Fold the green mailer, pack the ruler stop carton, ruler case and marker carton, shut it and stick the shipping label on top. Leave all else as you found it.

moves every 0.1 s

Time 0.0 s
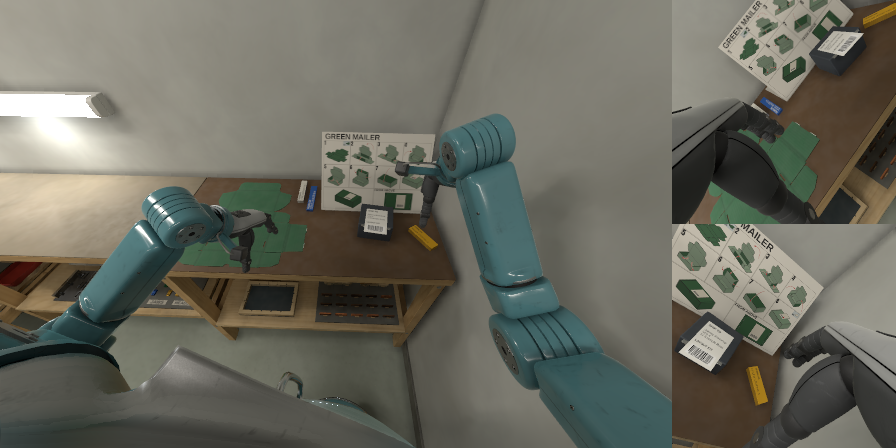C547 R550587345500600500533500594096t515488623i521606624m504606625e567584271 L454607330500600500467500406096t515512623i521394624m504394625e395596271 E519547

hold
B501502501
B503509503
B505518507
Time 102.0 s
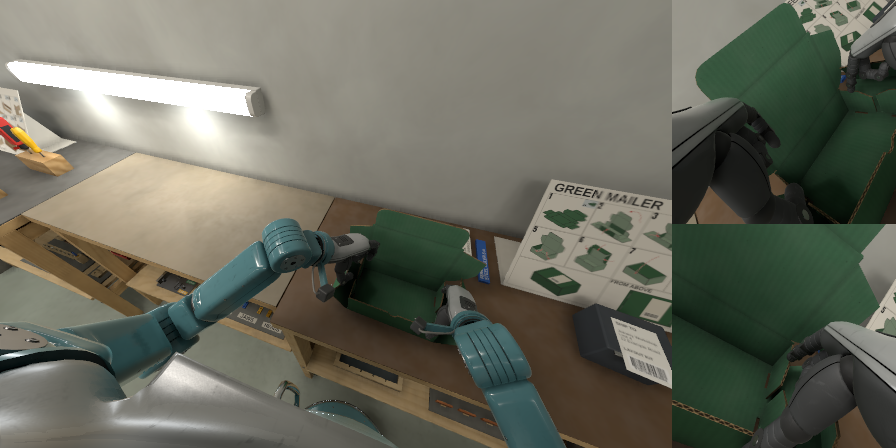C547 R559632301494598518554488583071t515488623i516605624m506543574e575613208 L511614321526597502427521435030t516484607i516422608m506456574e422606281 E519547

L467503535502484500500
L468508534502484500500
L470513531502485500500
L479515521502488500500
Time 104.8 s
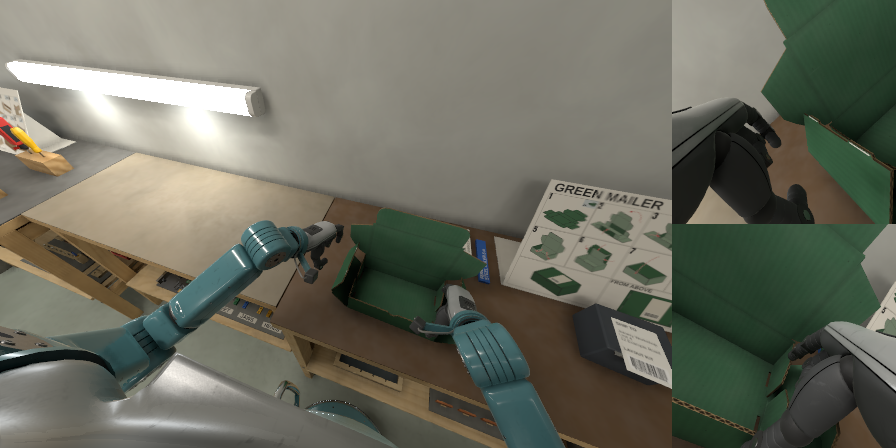C547 R559632301494598518554488583070t516490623i515607623m506543574e575613208 L496620336525596512447524418035t517487611i515418614m506456574e414606275 E519547

Lt498522515i499478514
Rt499504501 Lt499523509
Lt499515502i501493501
Lt500506500i501496499
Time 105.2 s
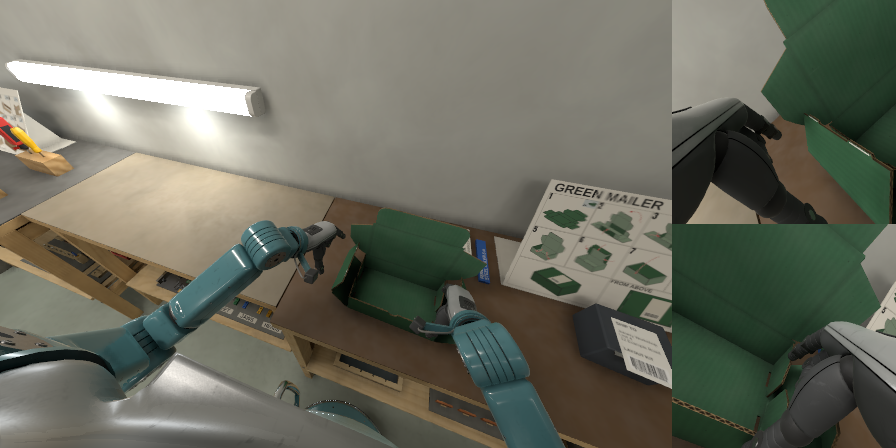C547 R559632302494598518554488583070t515490623i515607623m506543574e575613208 L496620336525596512447524418068t516510623i515398625m506456574e414606275 E519547

Lt499503499
hold
hold
Rt500503500
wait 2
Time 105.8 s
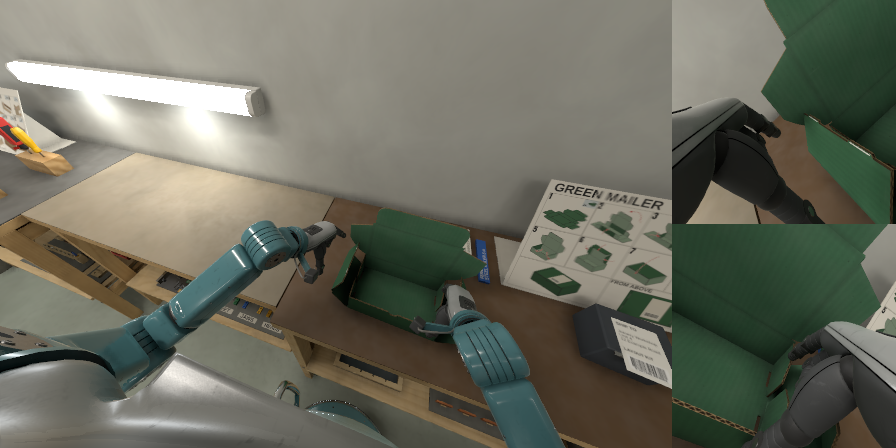C547 R559632301494598518554488583070t515490623i515607623m506543574e574613208 L496620336525596512447524418072t515513623i515394624m506456574e414606275 E519547

hold
hold
hold
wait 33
L503504506501499496500t500495502i500502501
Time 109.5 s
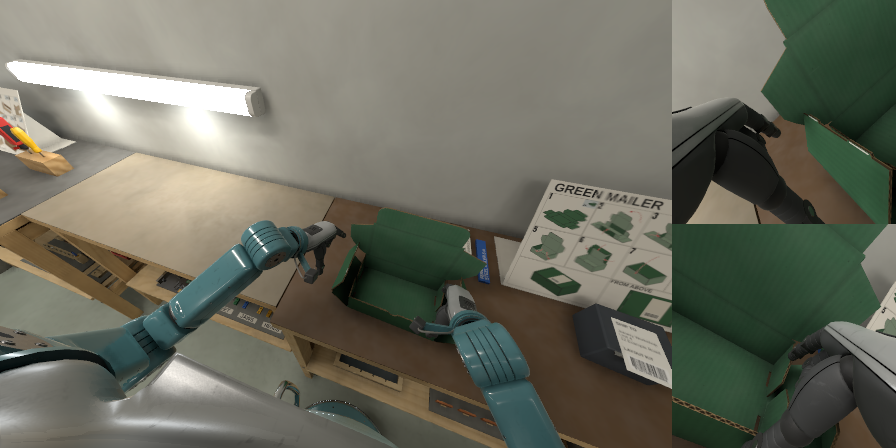C547 R559632301494598518554488583070t515490622i515607623m506543574e575613208 L497620337525596512447524418072t515513623i515394624m506456574e414606275 E519547

Rt500502501 L505507512502498492500t500489502i500508502
L506508513503497490500t500486501i500511501
L506510512503497490500t500488501i500512501
L504518505504496490500i500511500
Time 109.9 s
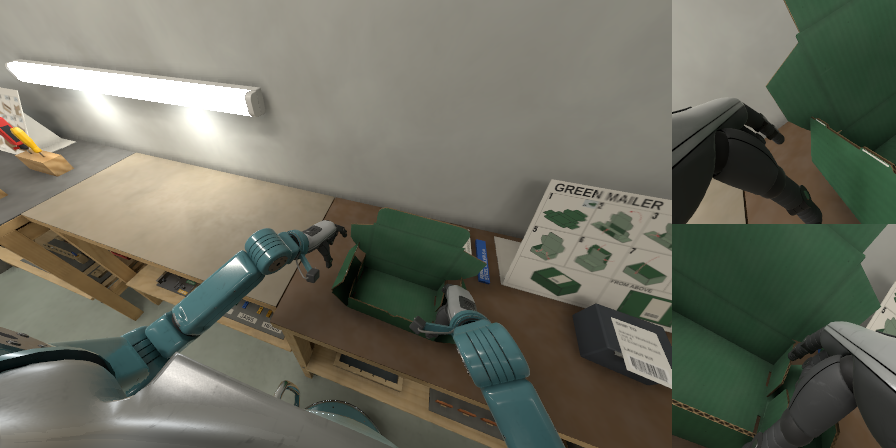C547 R559632301494598518554488583071t515489622i515607623m506543574e575613208 L499624342538591517455535418051t515498627i515407625m506456574e415608271 E519547

L503526498504495489500i500512500
L504522493504496491500t500499498i500511500
R500510499 L507514492503497493500t500495499i500511500
Ri501483505 L513506491502498496500t500493499i500505500
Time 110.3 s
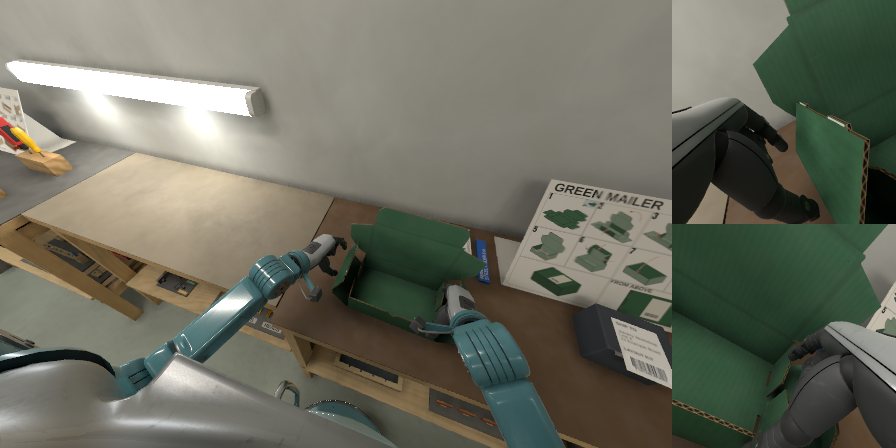C547 R559632301494598518554488584071t515489623i515607623m506543574e575613208 L502632339548585524464544417040t515493625i515421626m506456574e417611259 E519547

L516501490t500491500i500505500
Ri501483504 L514497491502501500500t500490500
L510496493502502499500t500496500i500508499
L508496494502503499500t501486498i502520496m500500497
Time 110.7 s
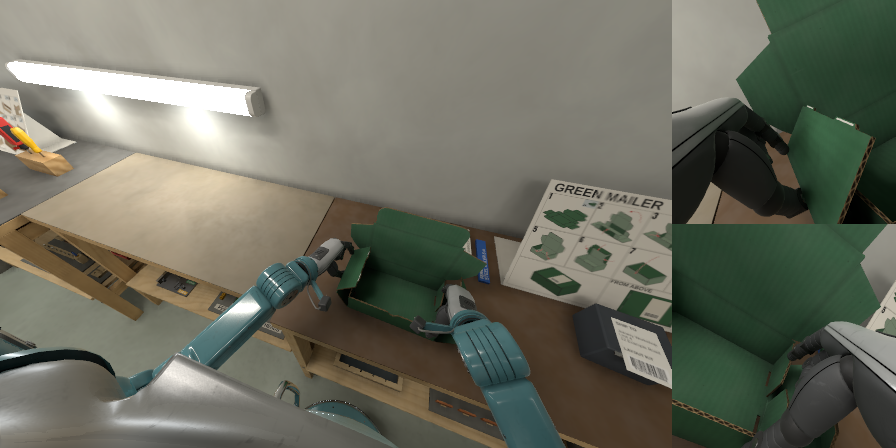C547 R559632301494598518554488583071t515489623i516607623m506543574e574613208 L507630335549583526464547419029t515484625i515425625m506456574e421613255 E519547

L508496494502503499500t502475494i503529492
L509497493502505499500t502477495i503522494m500500497
Ri500483504 L509499493502506499500t501489498i501506499m500500497
L509500494502506499500t500503501i499490503m500500497
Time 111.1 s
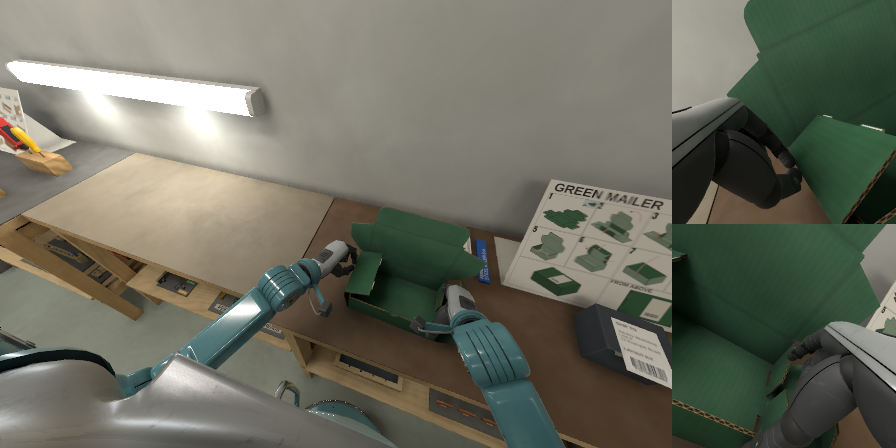C547 R559632301494598518554488583070t515489623i516607623m506543574e575613208 L511629332552581525459550424000t516463621i518446621m506456570e420612256 E519547

L510500494502508499500t500509503i498486504m500500497
L509499496503515501500t500510502i499487503m500500497
L508498497503522503500t500510502i499490502m500500497
L508500497504528505500i500494502m500500503
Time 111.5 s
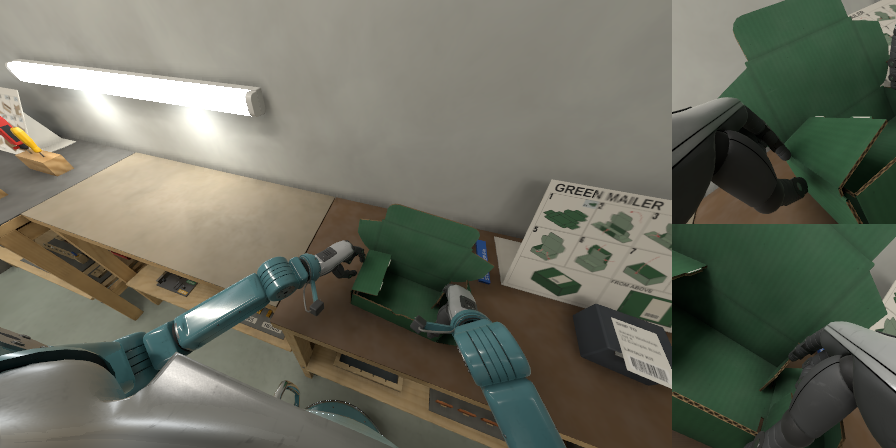C547 R559632301494598518554488583070t513490623i514607623m506543574e575613208 L514628330555582516441552439015t515475623i515432624m507456566e412607268 E519547

Rt503502500 L508501496504530505500t499509501i500489502e472451574
Rt503503501 L505502497503521503500t500506501i501488502e485461552
Rt504502501 Li501487502m500500502e495481523
Rt504503501i503483505 Li501487501m500500502e500495507
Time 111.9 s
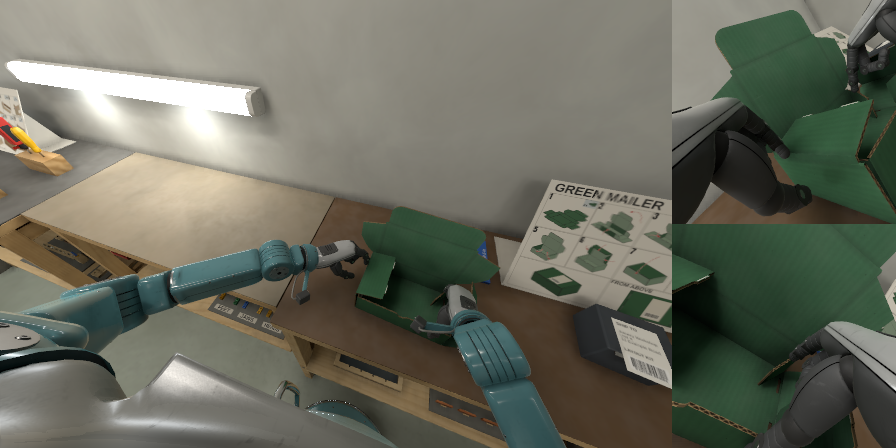C547 R560632301495598517554488583071t514489623i513607623m506543574e575613208 L514628329554584507426552456024t515482624i514429625m507456570e404593289 E519547

L504500498499502500500i501487501m500500502e502500503
Ri504482505 Li502488501m500500502
Rt504503501 Li502489501m500500502
L501500500500500500500i503489501
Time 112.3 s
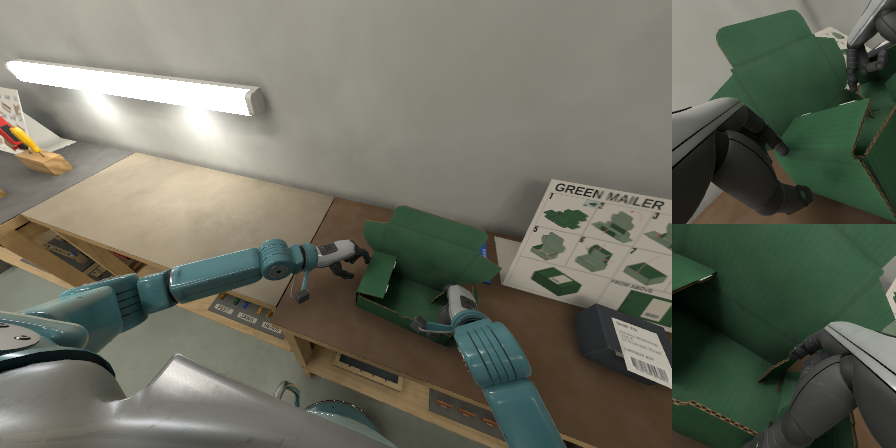C547 R560632301494598517554488583071t515490623i515608623m506543574e575613208 L514628329554584506426551456026t515482625i515425625m507456573e404592289 E519547

Lm500500502
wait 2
Li502493501
Li501493501
Rt502503500 Li501494501
hold
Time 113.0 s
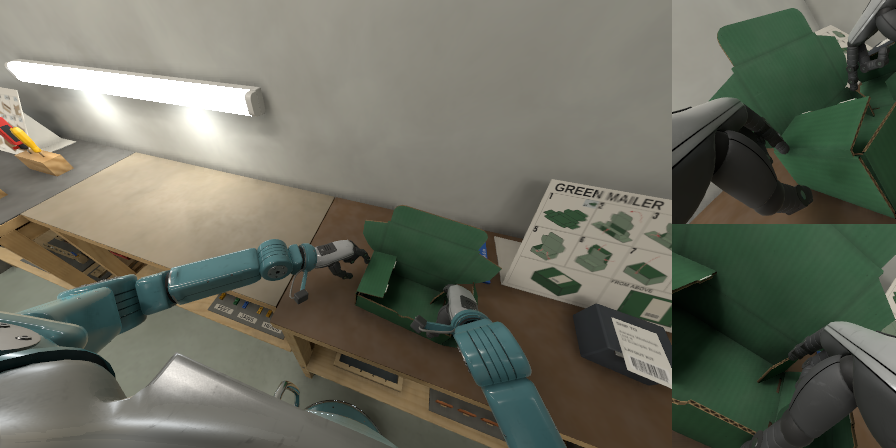C547 R560632301494598517554488583071t516490623i515608623m506543574e575613208 L513629329554584507426551456027t515482625i515423626m507456574e403592289 E519547

Li501494500
Ri503482505 L505499499500504500500
L507499498501508500500i501495500e501486518
R498510499 L508499497502511500500e502480525
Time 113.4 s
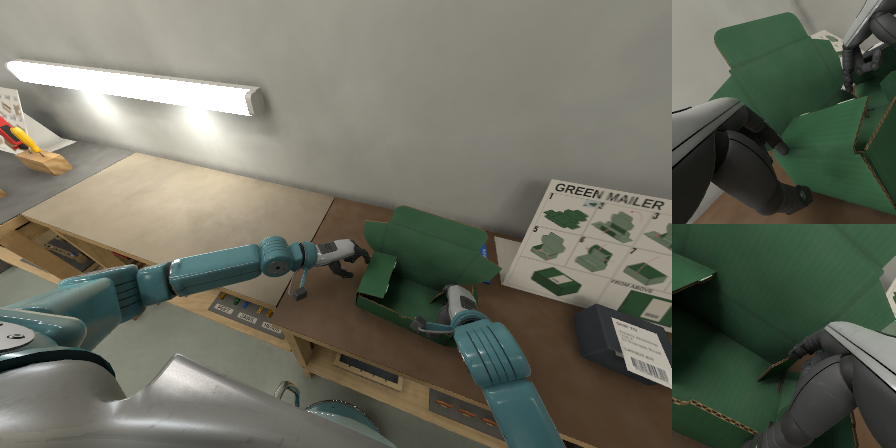C547 R559632301494598517554488583070t516490622i516608623m506543574e575613208 L514628329554584504423551462027t515482625i515423626m507456574e403590292 E519547

Rt502502501 L509499495502513500500e504474529
R499510499t500502501 L505500500503512502500i500502500e505472529
L502500502503511502500i499505500e506479522
Ri500482504 L503500500504516502500i499506499
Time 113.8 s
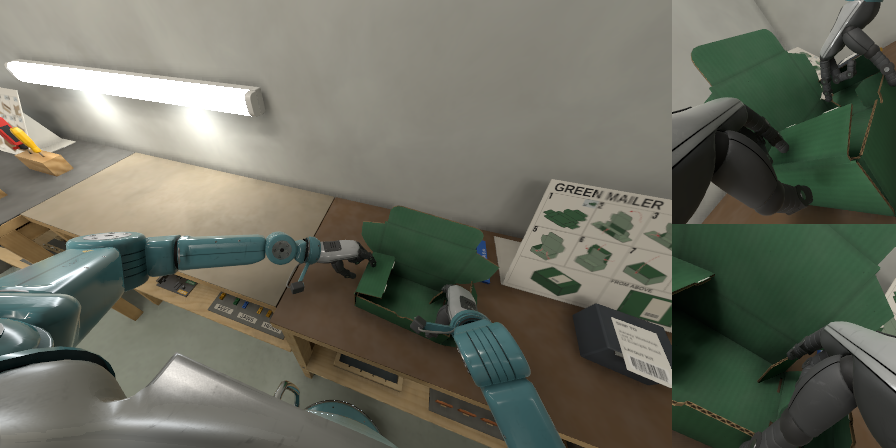C547 R559632301494598518554488583072t517489622i517608623m506543574e574613208 L516628328552585498417551478028t515482625i516422626m507456574e405580303 E519547

Rt499504500i500482504 L504499499505523501500
L503500497506527500500e520515500
Rt498504500 L502500498506528499500
L502500499506525500500
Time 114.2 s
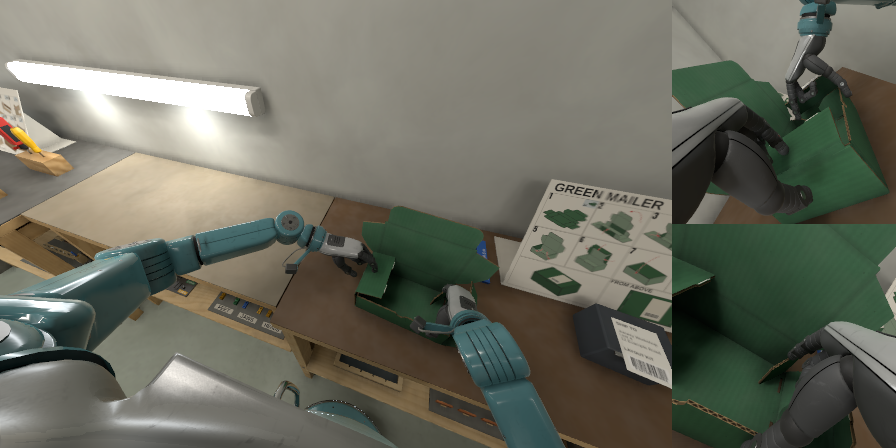C547 R559632301494598518554488583070t516490622i516608623m506543574e574613208 L517628327550585486416552516027t515482625i515424625m507456574e413585303 E519547

L503503498506520504500
L504505498506513508500
Ri500482505 L504507499505506512500
L503508499505502513500
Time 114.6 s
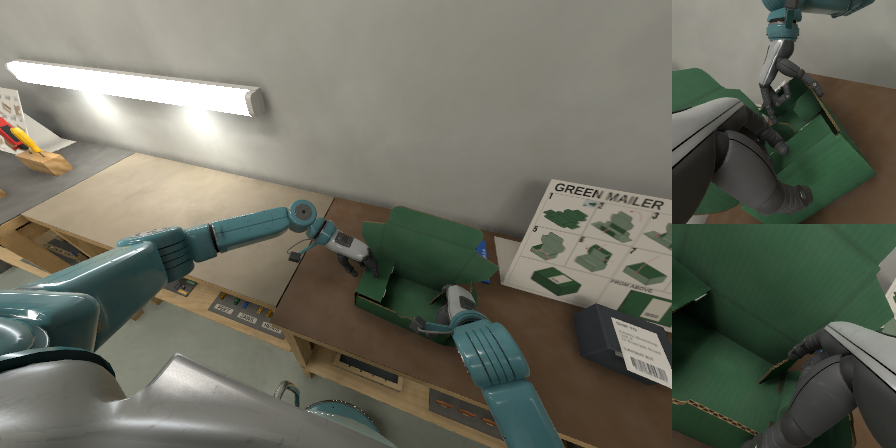C547 R559632301494598518554488583070t516491622i515608623m506543574e574613208 L517630326536592486414539533027t515482625i515424625m507456574e420583308 E519547

Rt498502501 L504507499504500511500i500501501
Ri501482504 L503506500503500508500
L502504500501500505500
hold
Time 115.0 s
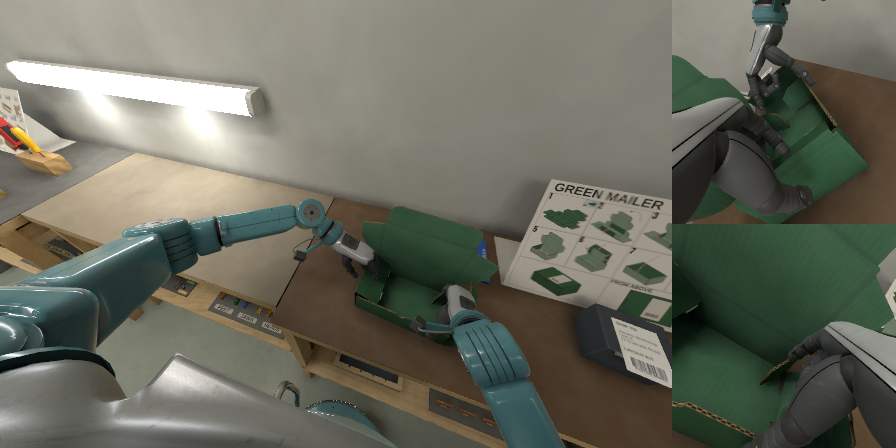C547 R559632301494598518554488583071t515489622i515607623m506543574e574613208 L518632325527596489411529534026t515482625i515425626m507456574e422580311 E519547

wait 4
Li500501500
Li500500499
hold
hold
L500501501
hold
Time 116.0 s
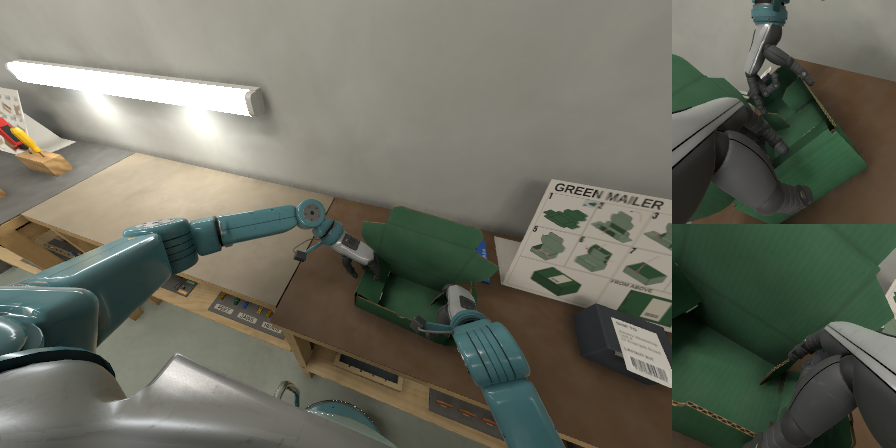C547 R559632301494598518554488583071t515489622i515607623m506543574e574613209 L518632325527596489411529534027t515482625i515424625m507456574e422580311 E519547

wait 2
Li501501500
hold
Ri502483504
hold
Li500502501
hold
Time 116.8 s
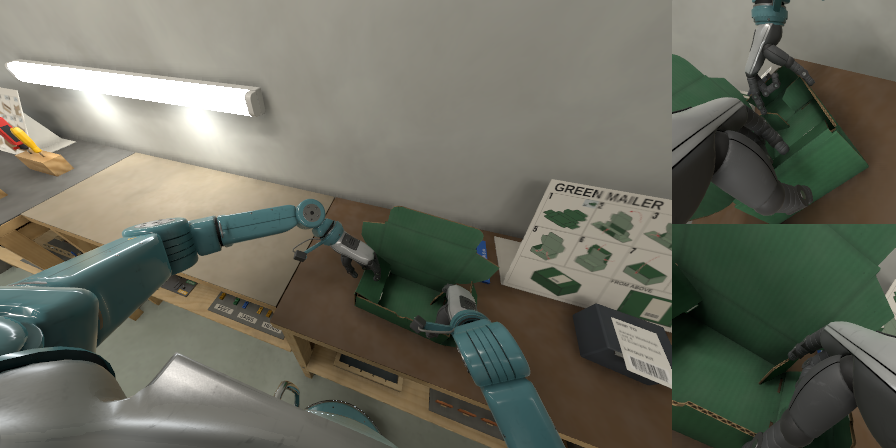C547 R559632301494598518554488583071t515489622i515607623m506543574e574613208 L518632325527596489411529534027t515482625i516424625m507456574e422580311 E519547

hold
hold
hold
hold
hold
Li500501499
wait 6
Rt499503501
hold
Li500502500
Rt500504500
hold
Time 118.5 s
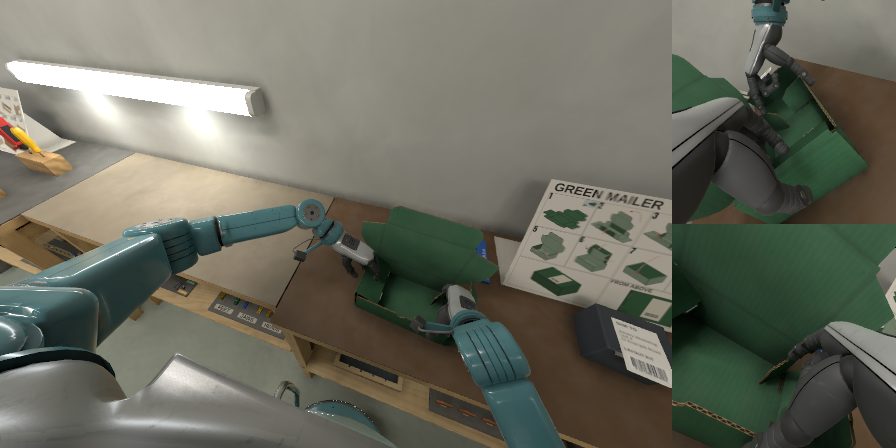C547 R559632301494598518554488583071t515490622i516607623m506543574e574613209 L518632325527596489411529534026t515482625i515424625m507456574e422580311 E519547

hold
hold
Ri501482505
hold
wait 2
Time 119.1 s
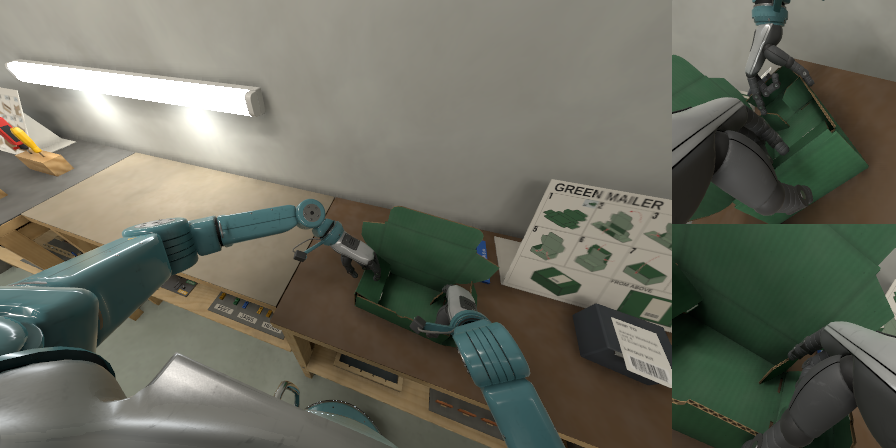C547 R559632301494598518554488583070t516491622i516608623m506543574e574613208 L518632325527596489411529534026t515482625i515424626m507456574e422580311 E519547

Li500501501
hold
hold
hold
hold
Li500501499
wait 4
Ri500482504
hold
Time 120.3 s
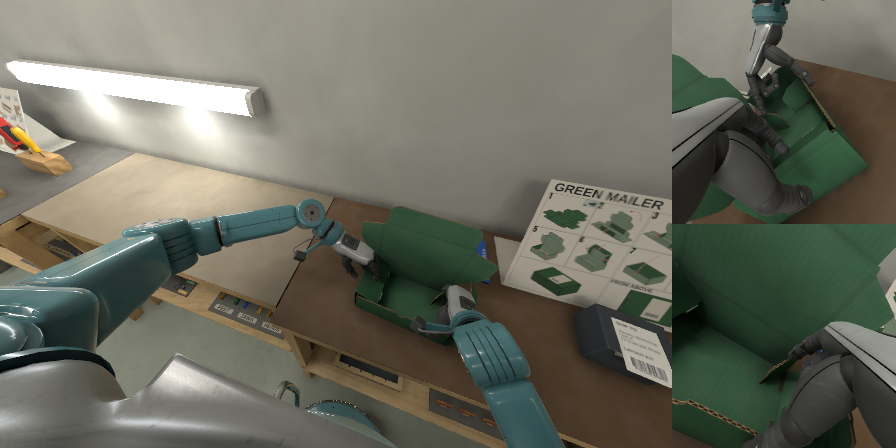C547 R559632301494598518554488583070t516491622i515607623m506543574e574613208 L518632325527596489411529534026t515482625i515424625m507456574e422580311 E519547

hold
Li501502500
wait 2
Ri502483505
hold
Li500502500
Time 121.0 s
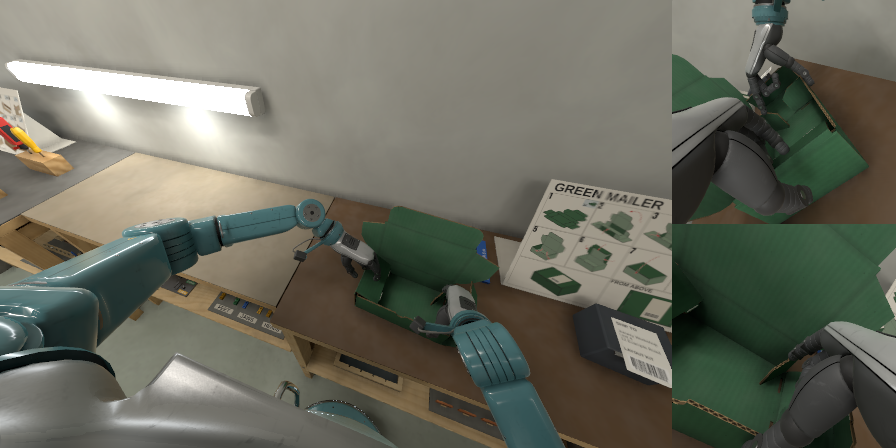C547 R559632301494598518554488583070t516491622i515607623m506543574e574613208 L518632325527596489411529534026t515482625i515424625m507456574e422580311 E519547

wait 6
Ri501483504
Li500501500
hold
hold
hold
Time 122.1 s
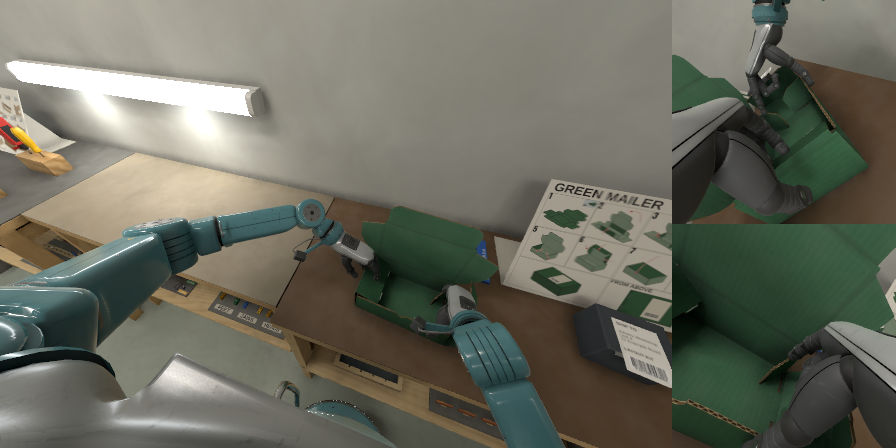C547 R559632301494598518554488583070t516491622i515607623m506543574e574613208 L518632325527596489411529534026t515482625i515424625m507456574e422580311 E519547

L506501501500503500500t500499500
L512501502500506500500t500495500i500501500
L513502503501505501500i500499500
L510503502501502502500t500495500i500499500
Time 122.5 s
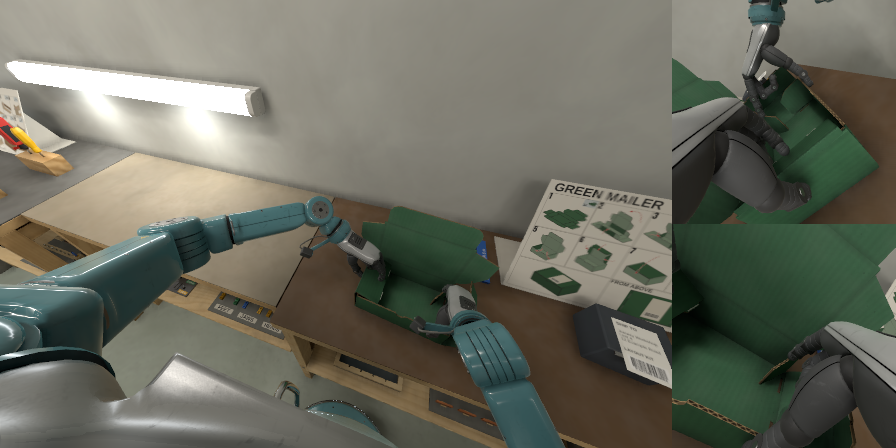C547 R559632301494598518554488583070t516491622i515607623m506543574e574613208 L522632326526596488413528540024t516479625i515425625m507456574e428581312 E519547

L505504502501500503500t500499500i500501500e507495505
L503504501502500504500t499494499i500506500m500500499
L502504501503500505500t500487497i501513498m500500497
L501504501503499506500t500485496i501514497
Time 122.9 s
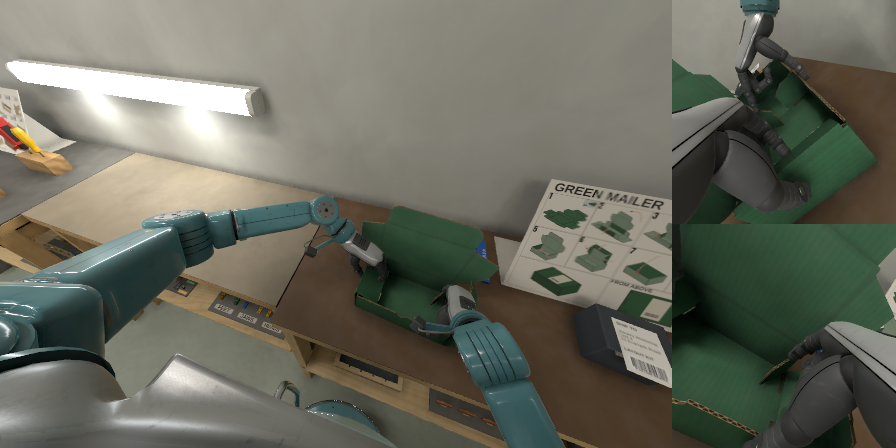C547 R559632301494598518554488583070t515491622i515607623m506543574e574613208 L522633326519598491411521541019t516477624i515430625m507456573e430578314 E519547

L500503501502499506500t500483496i501514497m500500497
L500502501502500506500t500484497i501510498m500500497
L500501501502500505500t500485497i501509498m500500497
L500501501502500505500t501485496i502509498m500500497
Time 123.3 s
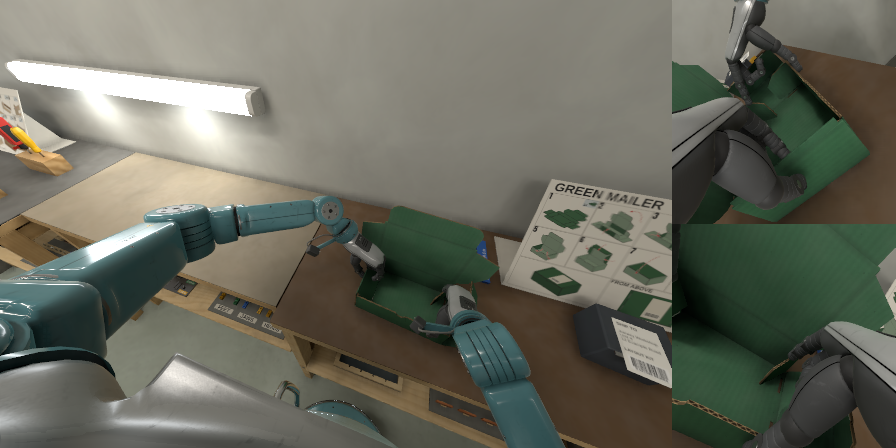C547 R559632301494598518554488583070t515491622i515607623m506543574e574613208 L521634327511599495409512541007t516469623i516438624m507456569e431576315 E519547

L500501501502500505500t501484495i502510497m500500497
L500500501502500504500t501486496i502511497m500500497
Li501511497m500500497
Li501512496m500500497
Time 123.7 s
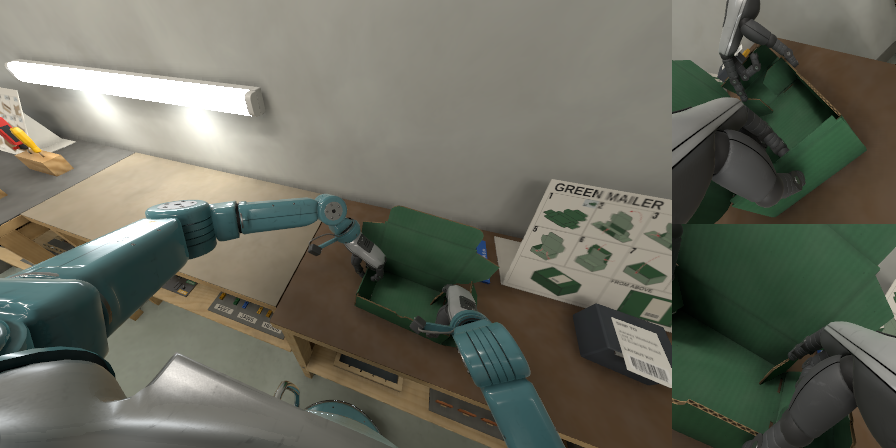C547 R559632301494598518554488583070t515491622i515607623m506543574e574613208 L520634327506600497409507541004t516466623i516438624m507456565e432574316 E519547

Lt500487496i501513496
Lt501487496m500499498
hold
L500501501
hold
Rt500502501
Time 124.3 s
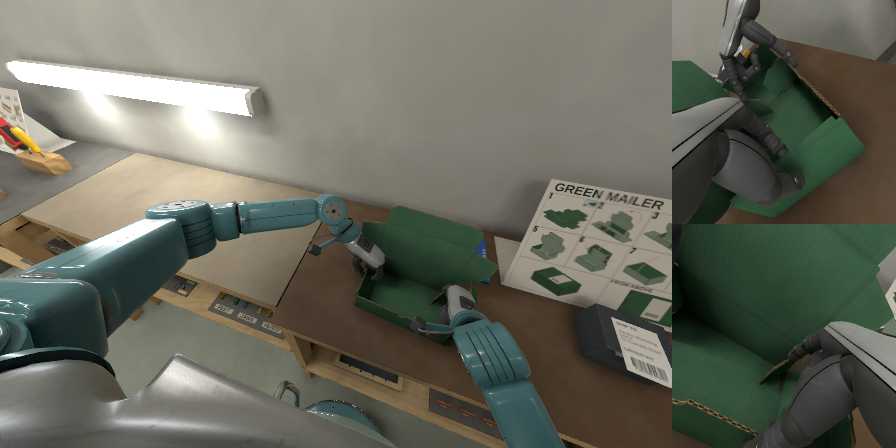C547 R559632301494598518554488583070t515490622i515607623m506543574e574613208 L520634327507600497409507541004t516466623i516438624m507455563e432575316 E519547

hold
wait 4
Lt501486496i502514496
hold
hold
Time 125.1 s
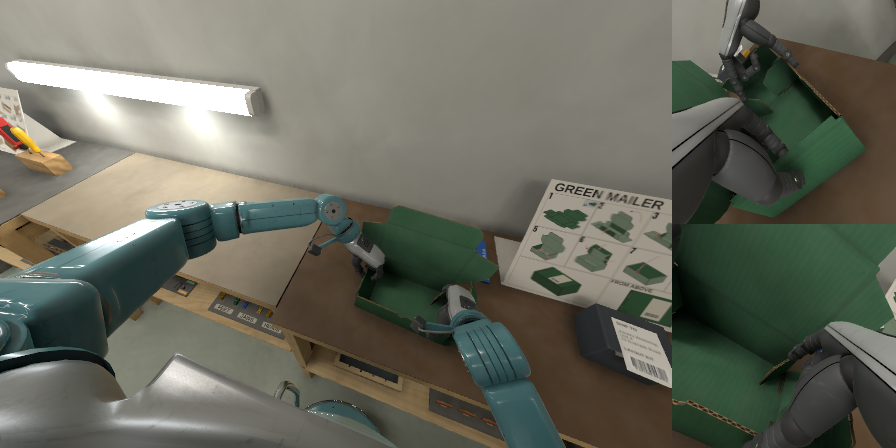C547 R559632301494598518554488583070t515490623i515607623m506543574e574613208 L520634327507600497409507541004t516466623i516438625m507455563e432575316 E519547

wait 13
Rt501502500
hold
hold
hold
hold
hold
hold
hold
Rt500502500
hold
hold
hold
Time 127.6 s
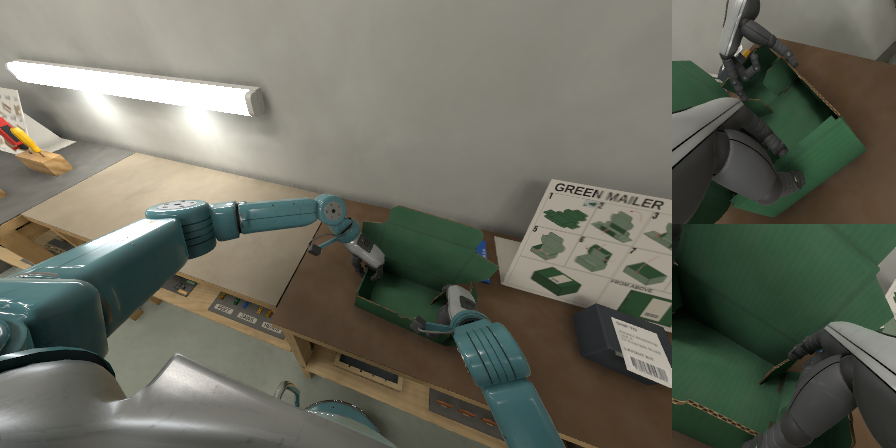C547 R559632301494598518554488583070t516490622i515607623m506543574e574613208 L520634327507600497409507541004t516466623i516438625m507455563e432574316 E519547

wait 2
Rt499502501
R500510498 Lt502488496
R503509496 L499501502t502490497i502512496
R508508493 L497502502t502491497i502511496
R510507492 Lt501492498i501510497
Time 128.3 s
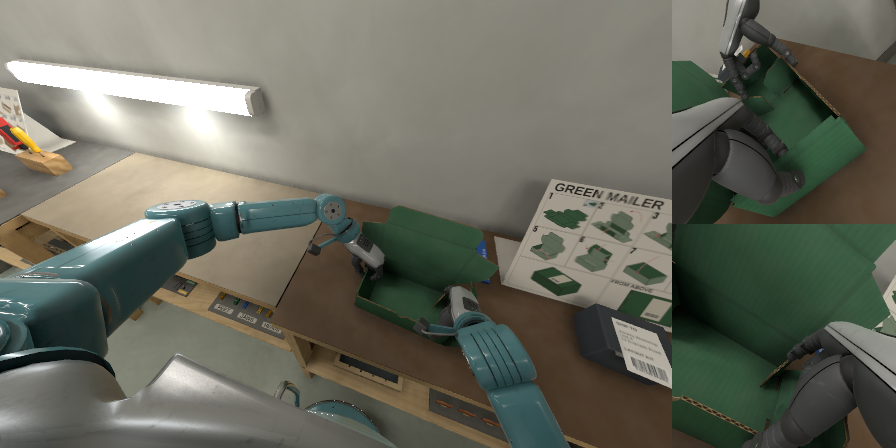C547 R561631300494598517554489583068t516491623i517605624m506543574e576613207 L520634327507600497409507541004t517465623i516437625m507455563e431575316 E519547

R510506492 Lt501494498i501510497
R506504494 Li501510497
R502503497t500499500i499486503 Li501509497
Rt500496500 Lt501495499
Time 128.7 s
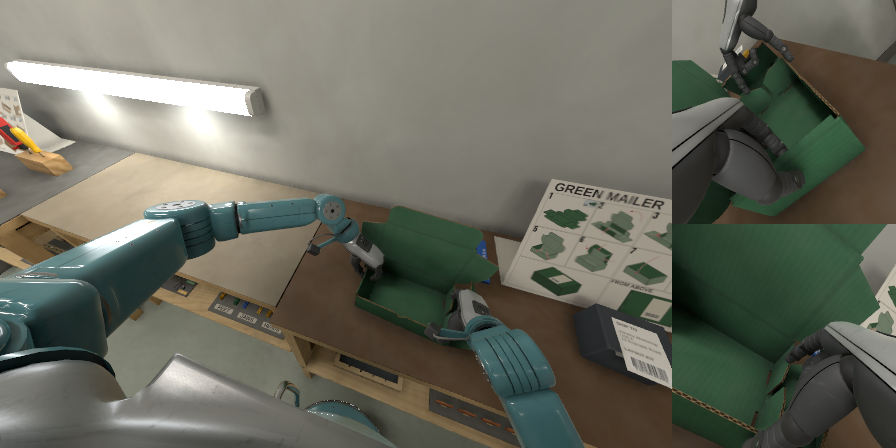C547 R563631298493598516554490584065t515492623i517601625m506543574e578612205 L520634327507600497409508541004t516465623i515437625m507455563e431575316 E519547

R500504499
Rt500497500i499490502
hold
Ri498490502
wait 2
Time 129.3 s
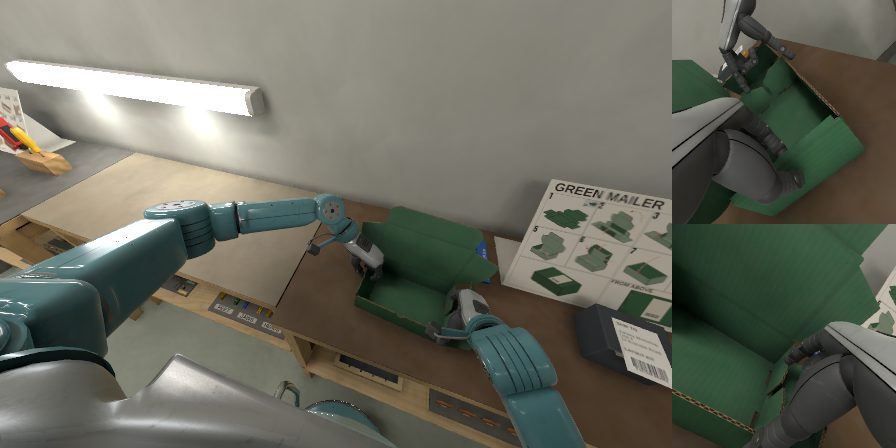C547 R563630298493599515554491584068t515488623i515599625m506543574e578612206 L520634327507600497409507541004t516465623i515437625m507455563e431574316 E519547

hold
hold
Ri498491501
hold
Ri498492501
Ri499492501
hold
hold
Ri499491502
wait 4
Ri500491501
hold
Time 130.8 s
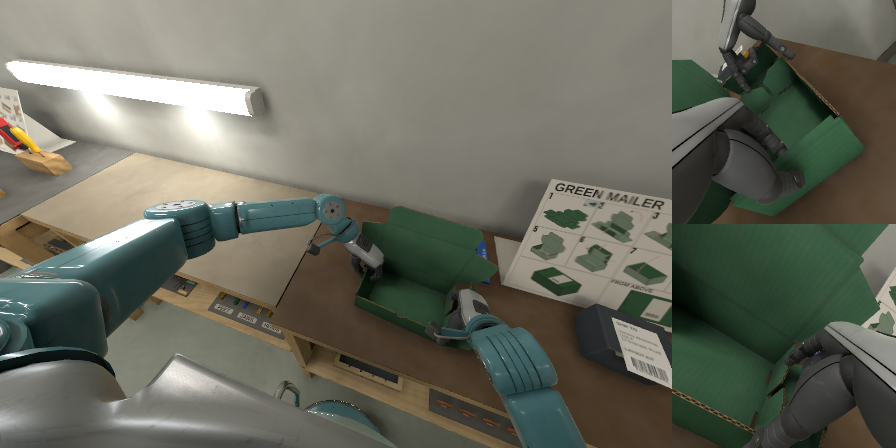C547 R563630298493599515554491584068t515488623i515599625m506543574e578612206 L520634327507600497409507541004t516465623i515437625m507455563e431574316 E519547

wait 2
Ri499491502
L499503501t501491497i502514495
L500505500t502489496i503517494
L500508499t502488496
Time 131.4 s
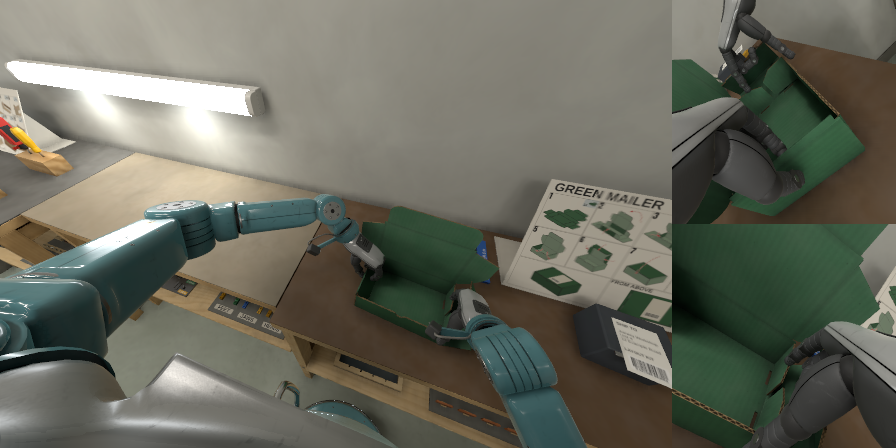C547 R563630298493599515554491584068t515488623i515599626m506543574e578612206 L520635327507600497409507541003t516465623i515438624m507455563e431575316 E519547

L500511498
L499513497
L498516497
L498517496t501485495i502514496
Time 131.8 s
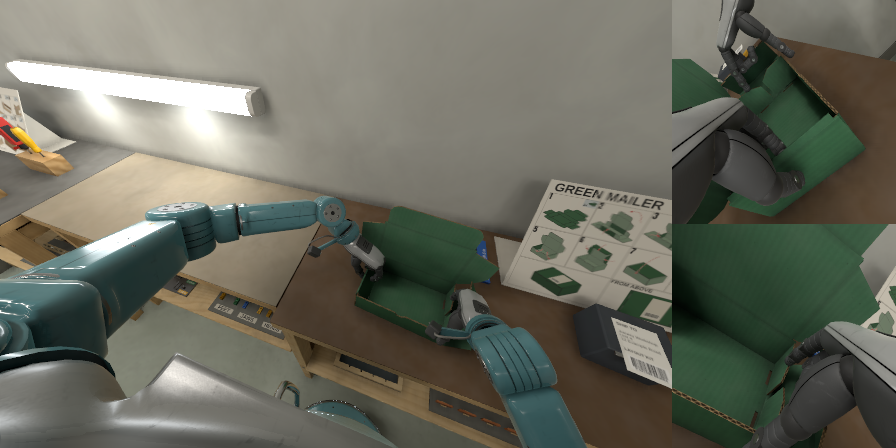C547 R563630298493599515554491584068t515488623i515599626m506543574e578612206 L520636327508600497409508541003t516466623i516440623m507455563e432575316 E519547

L498518496
L497519496
L497520496
L497520496
